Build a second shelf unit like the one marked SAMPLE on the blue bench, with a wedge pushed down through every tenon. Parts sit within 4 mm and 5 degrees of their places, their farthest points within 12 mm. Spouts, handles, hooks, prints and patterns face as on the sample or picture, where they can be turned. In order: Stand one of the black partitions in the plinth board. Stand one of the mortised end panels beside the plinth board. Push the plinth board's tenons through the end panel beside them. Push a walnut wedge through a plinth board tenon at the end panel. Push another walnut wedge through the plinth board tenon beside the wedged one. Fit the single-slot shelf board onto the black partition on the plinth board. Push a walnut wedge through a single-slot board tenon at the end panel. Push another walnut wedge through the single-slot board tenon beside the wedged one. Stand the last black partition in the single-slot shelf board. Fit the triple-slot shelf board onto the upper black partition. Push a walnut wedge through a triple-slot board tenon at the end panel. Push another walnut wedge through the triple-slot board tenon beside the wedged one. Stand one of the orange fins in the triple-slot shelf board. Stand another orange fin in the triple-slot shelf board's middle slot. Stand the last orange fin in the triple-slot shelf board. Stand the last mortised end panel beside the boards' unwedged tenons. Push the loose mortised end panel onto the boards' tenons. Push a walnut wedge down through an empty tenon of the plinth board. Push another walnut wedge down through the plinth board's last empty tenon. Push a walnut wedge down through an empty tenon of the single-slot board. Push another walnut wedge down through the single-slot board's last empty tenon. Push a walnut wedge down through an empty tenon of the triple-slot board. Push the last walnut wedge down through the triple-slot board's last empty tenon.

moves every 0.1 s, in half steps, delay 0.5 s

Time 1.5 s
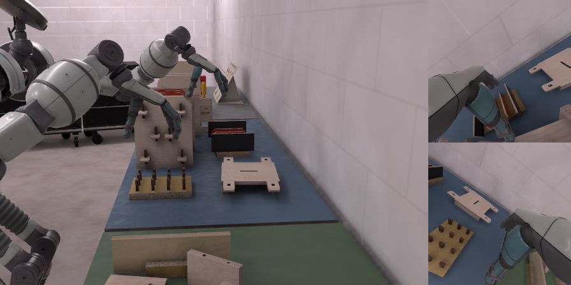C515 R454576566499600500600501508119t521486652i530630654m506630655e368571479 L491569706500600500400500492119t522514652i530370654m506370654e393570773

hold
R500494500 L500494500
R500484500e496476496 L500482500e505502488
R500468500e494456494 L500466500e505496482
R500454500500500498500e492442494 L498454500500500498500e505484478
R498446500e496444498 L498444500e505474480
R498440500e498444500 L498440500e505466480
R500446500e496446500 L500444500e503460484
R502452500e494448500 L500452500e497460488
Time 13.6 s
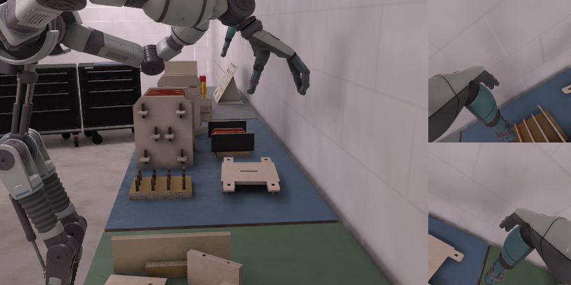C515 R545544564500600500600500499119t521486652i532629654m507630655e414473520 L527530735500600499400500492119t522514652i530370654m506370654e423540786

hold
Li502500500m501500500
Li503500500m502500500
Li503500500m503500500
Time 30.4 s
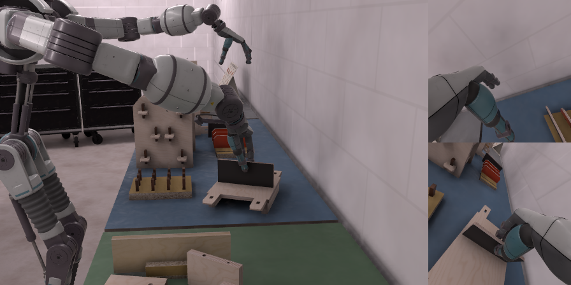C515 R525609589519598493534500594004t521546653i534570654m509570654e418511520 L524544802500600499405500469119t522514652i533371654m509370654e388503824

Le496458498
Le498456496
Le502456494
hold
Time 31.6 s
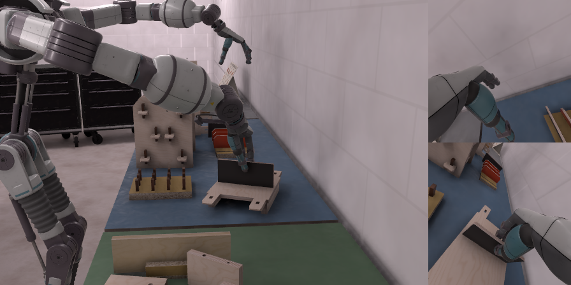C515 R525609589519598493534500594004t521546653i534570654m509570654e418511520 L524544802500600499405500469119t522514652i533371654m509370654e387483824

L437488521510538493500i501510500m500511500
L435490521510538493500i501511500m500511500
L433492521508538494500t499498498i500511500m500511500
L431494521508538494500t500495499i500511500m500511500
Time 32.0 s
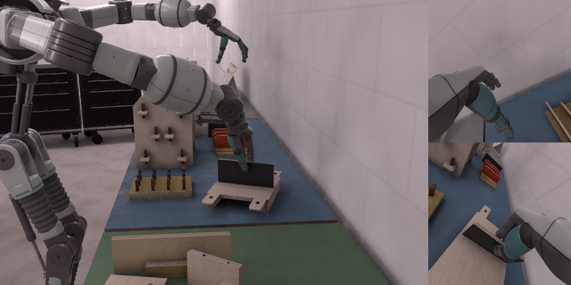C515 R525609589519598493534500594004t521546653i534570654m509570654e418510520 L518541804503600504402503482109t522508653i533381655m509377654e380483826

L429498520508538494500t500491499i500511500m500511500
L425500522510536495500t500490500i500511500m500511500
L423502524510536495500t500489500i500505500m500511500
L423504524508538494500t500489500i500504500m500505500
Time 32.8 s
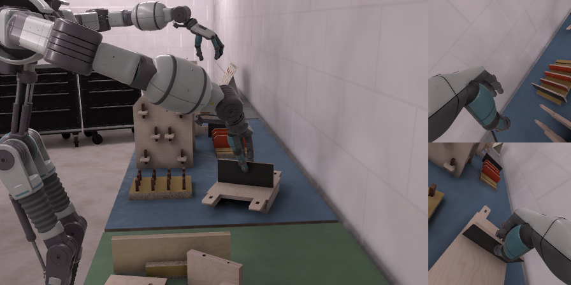C515 R525609589519598493534500594004t521546653i534570654m509570654e418511520 L491538813518597514407512535061t522488653i534408655m509405654e348493836

L433516523510538497500t500495500i500499500e446524493
Re504496502 L439516521508538494500t500495500i500501500m500501500e454526496
L445518519508538494500t501485498i499506499m500506498e460524494
Rt504520493 L453514518510538495500t500498500i500499500m500499500
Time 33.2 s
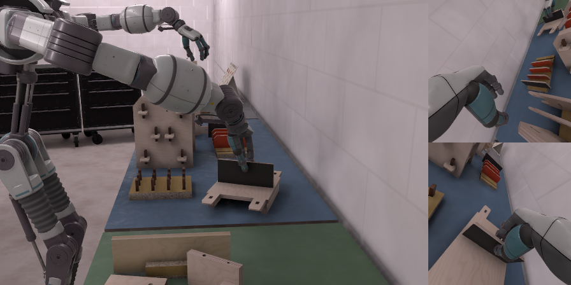C515 R525609589519598493534500594004t521546653i534570654m509570654e418511520 L475539818527595515420513559049t521480653i534411655m509410654e332499838

L457526514510538497500
L463524512510536495500t499506501
L467524512510536495500
L475526511510536495500
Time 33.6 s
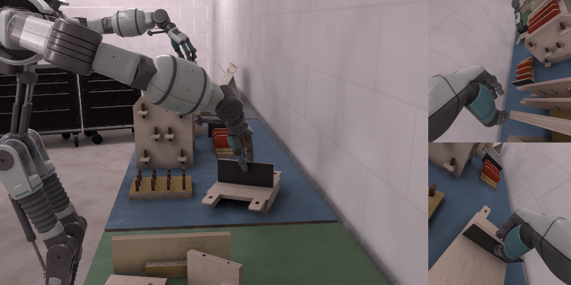C515 R525609589519598493534500594004t521546653i534570654m509570654e418511520 L462542823535593514439512579040t522474653i533413654m509413654e320504837

L482526507510536497500
L490526503508532496500
L496522504508528496500
L498524502506518498500
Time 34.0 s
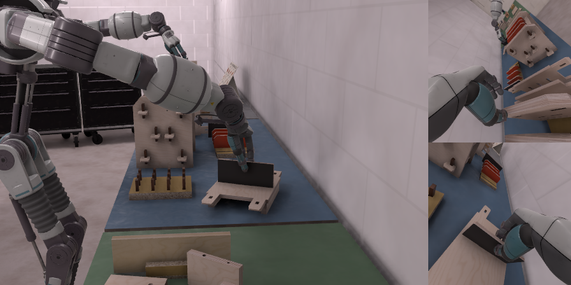C515 R525609589519598493534500594004t522546653i534570654m509570654e418510520 L454546826543589511462507592041t521473653i533411654m509411654e314506836

L500524500504508500500
L498518500
L500506500
L500500500500500500500
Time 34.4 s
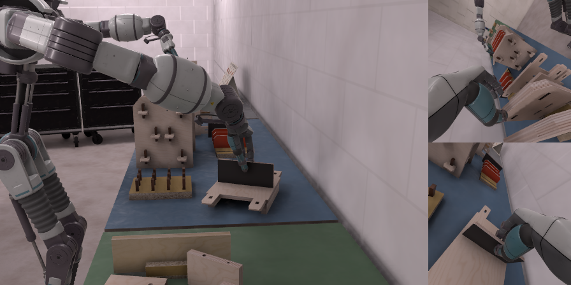C515 R525609589519598493534500594004t522546653i534570654m509570654e418510520 L450551827549587505485502599042t521473653i533411654m509411654e314506836

hold
hold
L502516500
L502532500
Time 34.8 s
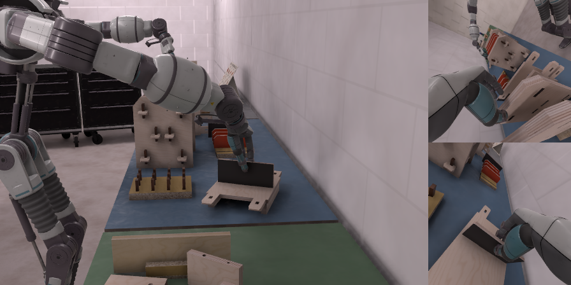C515 R525609589519598493534500594004t522546653i534570654m509570654e418510520 L450555827550587504491500600042t521473653i533411654m509411654e315506836

L502546500e500506498
L500550498e500508498
L500550498
L500544498
L500538500
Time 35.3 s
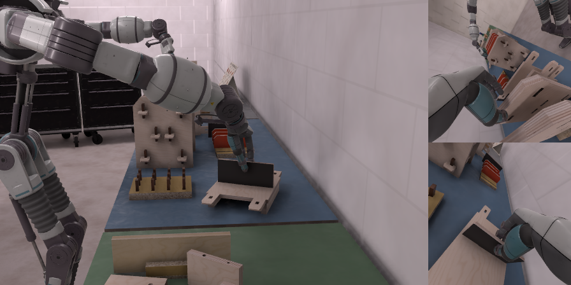C515 R525609589519598493534500594004t522546653i534570654m509570654e418510520 L450558827550587504491500600042t521473653i533411654m509411654e315506836

Rt504520493i498491497m499489495 L500524500
L502510500
hold
hold
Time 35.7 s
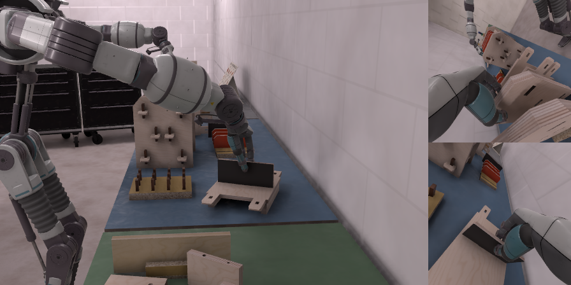C515 R525609589519598493534500594004t522546653i534570654m509570654e418510520 L450566827550587504491500600042t521473653i533411654m509411654e316507836

Lt500497500i500501500m500501500
Lt500494500i500504500m500504500
hold
Lt500495500i500504500m500504500
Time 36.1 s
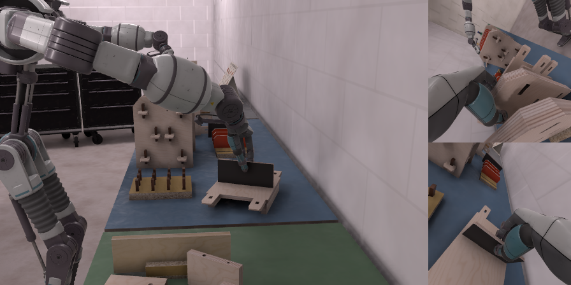C515 R525609589519598493534500594004t522546653i533570654m510570654e418510520 L450571827550587504491500600042t521473653i533411654m509411654e316506836

Lt500496500i500504500m500504500
Lt500496500i500504500m500504500
Lt500497500i500504500m500504500
Lt500496500i500504500m500504500
Lt500496500i500504500m500504500
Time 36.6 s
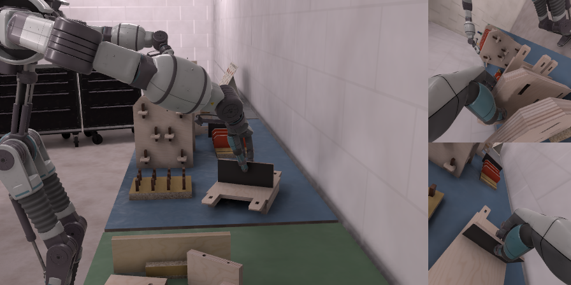C515 R525609589519598493534500594004t522546653i533570654m510570654e418510520 L450571827550587504491500600033t521468653i533414654m509415654e316506836

L500502500t500501500i500499500m501500500
L500502500t500492498i500503499m500503499
Lt501483495i499507498m499507497
Lt502477493i499511497m499511496
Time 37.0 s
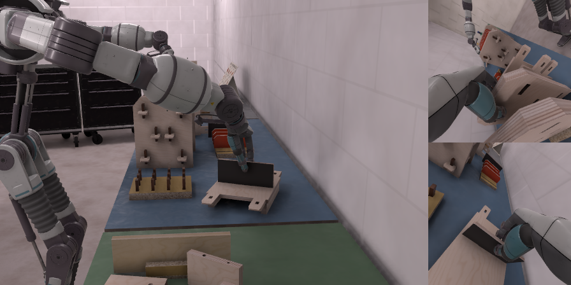C515 R525609589519598493534500594004t522546653i533570654m510570654e418510520 L450571827550587504491500600024t522464653i533419654m509419654e316506836

hold
Lt503478493i498511497m500511496
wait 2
L500478498
L500454498
L502430500
L500418498
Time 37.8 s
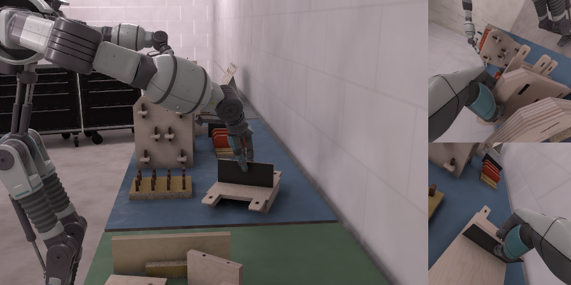C515 R525609589519598493534500594004t522546653i533570654m510570654e418510520 L450571827550587504491500600019t521461653i533422654m509421654e316506836

L498404496
L500396494500502500500
L504388492498504500500e514496501
L509386488498506500500
